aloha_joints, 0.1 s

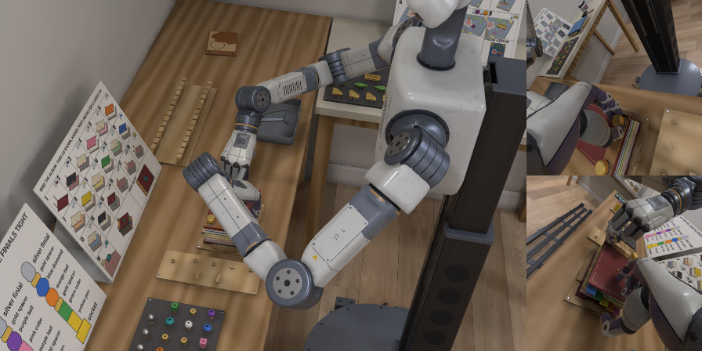R joints 37 36 -56 105 77 -58 -37, 450 -24 70, 1 17 -98, 9 98 18, 41, tips 15 8 117, 15 86 118, 6 43 74, -10 40 66, -21 39 60. L joints 39 33 -45 100 88 -101 -81, 417 124 90, 0 0 -100, 69 72 0, 15, tips 16 -31 124, 24 -60 126, 6 -60 125, -10 -41 57, -22 -41 52. Torso joints 735. Base. Camera 230 1342 1325, 9 -75 -66, -98 -17 6
[0.675, 0.574, -0.782, 1.744, 1.535, -1.766, -1.406, 0.15, 0.016, -0.031, 0.124, 0.024, -0.060, 0.126, 0.006, -0.060, 0.125, -0.010, -0.041, 0.057, -0.022, -0.041, 0.052, 0.652, 0.625, -0.975, 1.839, 1.341, -1.006, -0.647, 0.43, 0.015, 0.008, 0.117, 0.015, 0.086, 0.118, 0.006, 0.043, 0.074, -0.010, 0.040, 0.066, -0.021, 0.039, 0.060, 0.735, 0.000, 0.000, 0.000]

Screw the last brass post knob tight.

[0.599, 0.626, -0.718, 1.827, 1.491, -1.633, -1.199, 0.21, 0.015, -0.027, 0.124, 0.024, -0.063, 0.126, 0.006, -0.064, 0.125, -0.010, -0.041, 0.057, -0.022, -0.040, 0.053, 0.652, 0.624, -0.975, 1.840, 1.340, -1.005, -0.646, 0.43, 0.015, 0.009, 0.118, 0.015, 0.086, 0.118, 0.006, 0.043, 0.074, -0.010, 0.040, 0.066, -0.021, 0.039, 0.060, 0.735, 0.000, 0.000, 0.000]
